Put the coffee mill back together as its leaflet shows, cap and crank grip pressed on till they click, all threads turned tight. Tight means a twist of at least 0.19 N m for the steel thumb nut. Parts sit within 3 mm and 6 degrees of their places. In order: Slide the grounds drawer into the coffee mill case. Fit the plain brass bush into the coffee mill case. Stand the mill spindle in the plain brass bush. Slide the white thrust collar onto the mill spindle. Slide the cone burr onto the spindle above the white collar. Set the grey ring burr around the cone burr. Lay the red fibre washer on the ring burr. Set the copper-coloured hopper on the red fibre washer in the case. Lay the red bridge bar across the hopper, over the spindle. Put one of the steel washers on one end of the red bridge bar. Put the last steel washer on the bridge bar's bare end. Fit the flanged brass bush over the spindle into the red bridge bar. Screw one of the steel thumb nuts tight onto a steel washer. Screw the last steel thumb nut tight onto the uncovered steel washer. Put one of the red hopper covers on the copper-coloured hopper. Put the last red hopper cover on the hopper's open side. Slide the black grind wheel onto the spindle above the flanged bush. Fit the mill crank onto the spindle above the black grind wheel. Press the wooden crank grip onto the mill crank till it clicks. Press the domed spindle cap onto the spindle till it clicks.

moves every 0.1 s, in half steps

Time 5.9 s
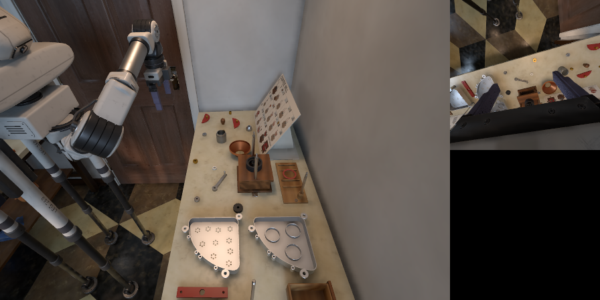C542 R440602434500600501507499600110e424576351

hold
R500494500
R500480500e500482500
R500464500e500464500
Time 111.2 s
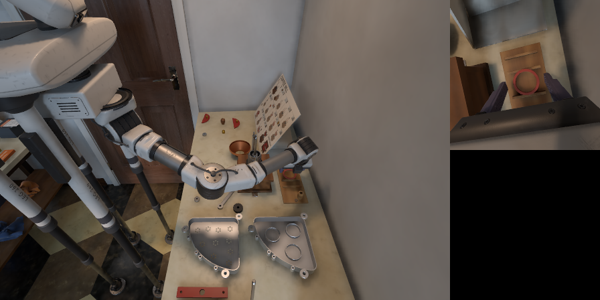C542 R566688418499592538600502498076e485630358

R500514500501500502500
R501526497
R499526498501500502500
R499518498
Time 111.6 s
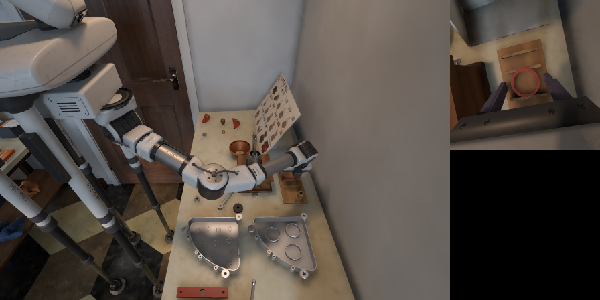C542 R566693418498592539600503498076e485632359

hold
hold
hold
R500502500
R500506500
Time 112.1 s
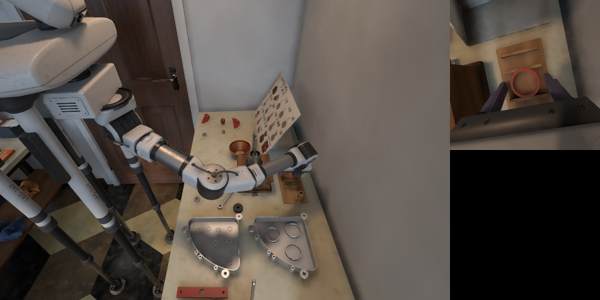C542 R566694418498592539600503498076e485633360

R500508500
hold
R500500500
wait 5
R500500500500500500460
R500500500500500500460
R500500500500500500460
hold
hold
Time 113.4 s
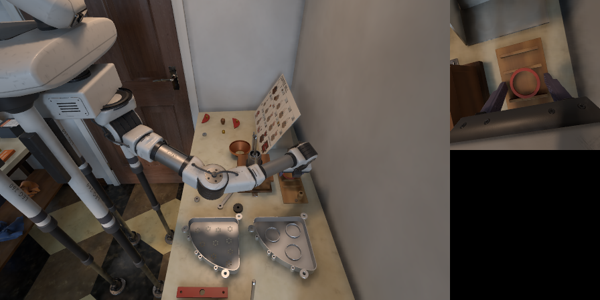C542 R566694418498592539600503498076e485633360

hold
hold
R500500500500500500460
R500500500500500500460
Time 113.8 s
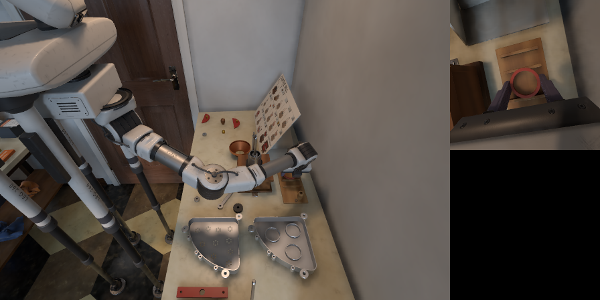C542 R566694418498592539600503498057e485633360

R500500500500500500490
R500500500500500500490
R500500500500500500490
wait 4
R500484500
R499464498500498500500
R495436498500492500500
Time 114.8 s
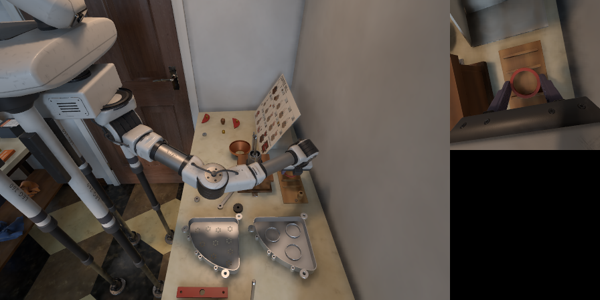C542 R566689418498592539600503499057e485631359

R485414501500484500500
R470404501500470500500
R458404501500456500500
R452404499500450500500
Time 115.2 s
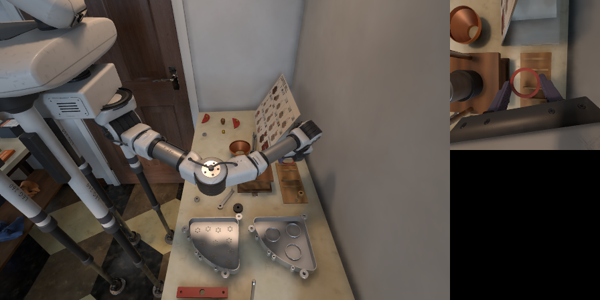C542 R559668418489592537597502524057e485622356

R451404499500448500500
R450404498501448502500
R452402499501448502500
R452402499500448500500
